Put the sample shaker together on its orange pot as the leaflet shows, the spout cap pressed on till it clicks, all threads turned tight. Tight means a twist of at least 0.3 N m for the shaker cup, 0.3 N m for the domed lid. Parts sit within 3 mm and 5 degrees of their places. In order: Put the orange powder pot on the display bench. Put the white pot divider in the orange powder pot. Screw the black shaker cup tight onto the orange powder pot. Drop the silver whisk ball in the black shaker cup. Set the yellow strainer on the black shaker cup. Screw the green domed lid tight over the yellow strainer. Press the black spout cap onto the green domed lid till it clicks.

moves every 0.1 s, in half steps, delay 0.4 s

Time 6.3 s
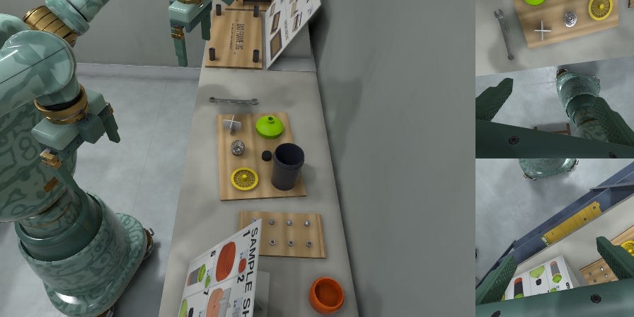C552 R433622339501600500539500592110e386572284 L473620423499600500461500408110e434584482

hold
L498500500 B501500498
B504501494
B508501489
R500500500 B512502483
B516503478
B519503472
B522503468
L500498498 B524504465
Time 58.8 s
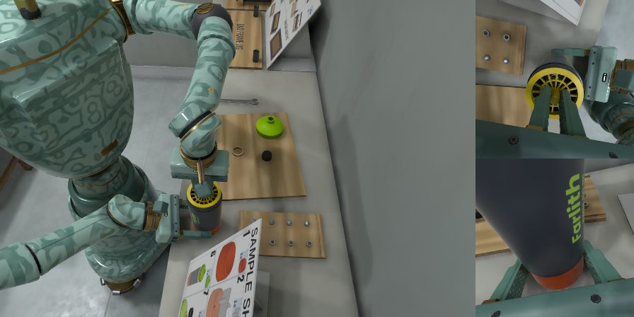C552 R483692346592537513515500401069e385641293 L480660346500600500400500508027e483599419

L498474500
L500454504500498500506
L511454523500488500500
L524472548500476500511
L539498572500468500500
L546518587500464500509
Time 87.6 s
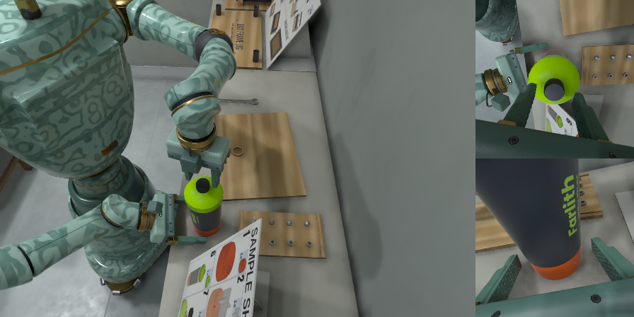C552 R478691346592538514515500401097e382640292 L479647347500600500595500469050e484613416

R468460498 L472492556
R486480498 L487496528
R496494498
L498500502
hold
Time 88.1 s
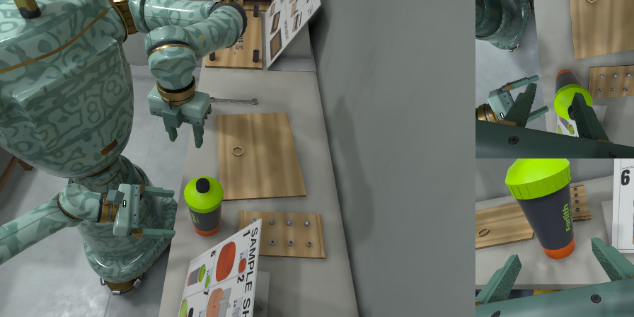C552 R461676343592538513515500401097e367630286 L470638367500600499595499469050e492604432

hold
hold
hold
hold
hold
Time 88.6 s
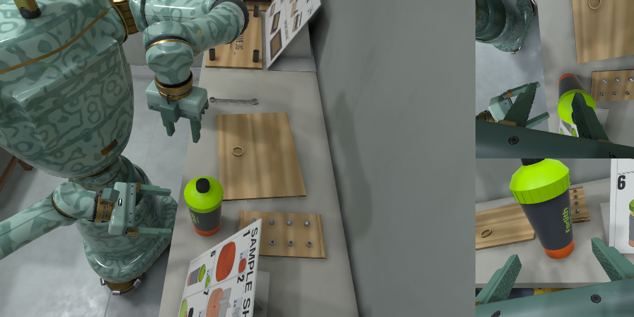C552 R460675343592538514515500401097e365628285 L469638369500600500595500469050e493602434

hold
hold
hold
hold
hold
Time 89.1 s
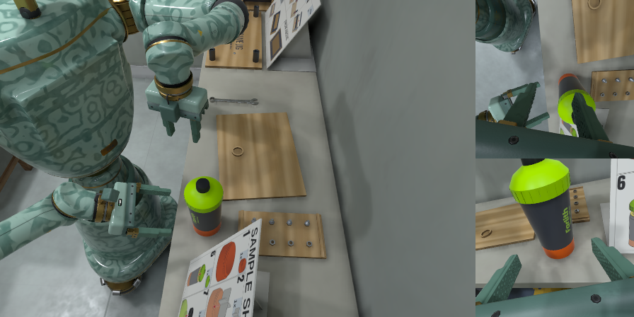C552 R460675343592538514515500401097e365628285 L469638369500600500595501469050e493602434

done
